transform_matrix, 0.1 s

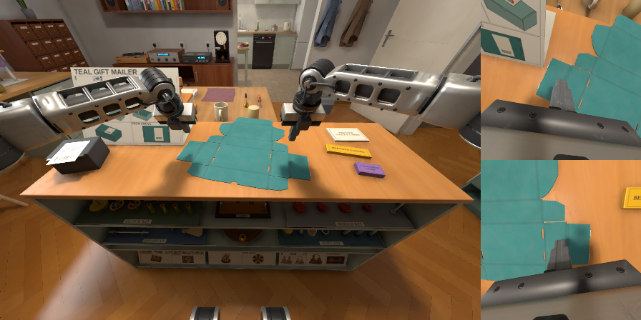R 583 -176 107, 26 0 -97, -1 -100 0, 0. L 622 192 114, 52 0 -86, -1 -100 0, 0. Base. Head 0 42. Camera 124 0 414, 74 0 -67, 0 -100 0
right matrix: 0.965 -0.009 0.262 0.583 -0.009 -1.000 -0.001 -0.176 0.262 -0.002 -0.965 0.107; gripper: 0.000
left matrix: 0.855 -0.006 0.518 0.622 -0.004 -1.000 -0.004 0.192 0.518 0.001 -0.855 0.114; gripper: 0.000
base: 0.000 0.000 0.000
head: 0.002 0.732

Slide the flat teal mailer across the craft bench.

right matrix: 0.949 -0.008 0.316 0.619 -0.009 -1.000 -0.001 -0.198 0.316 -0.002 -0.949 0.087
left matrix: 0.827 -0.011 0.561 0.677 -0.009 -1.000 -0.006 0.176 0.561 0.000 -0.828 0.093
head: 0.004 0.729
